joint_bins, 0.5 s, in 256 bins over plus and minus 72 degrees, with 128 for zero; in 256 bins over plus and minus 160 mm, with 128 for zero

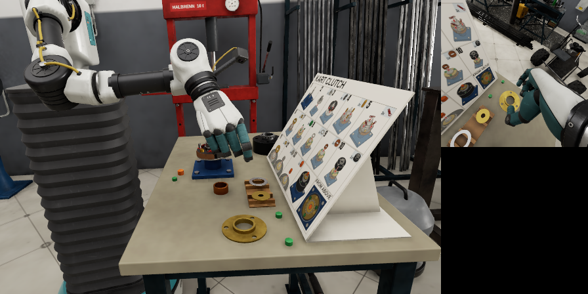R joints 8 53 82 16 -73 93, 437 -660 991, 32 1 -95, 2 -100 0, 33, tips 15 14 109, 16 80 110, 6 43 74, -10 41 66, -21 39 59. Torso joints 443. Base. Camera 297 -1144 1185, 18 93 -32, 98 -21 -5

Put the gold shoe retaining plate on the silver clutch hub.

143 110 88 102 146 146 88 128 128 128 128 128 128 128 128 128 128 128 128 128 128 128 128 128 128 128
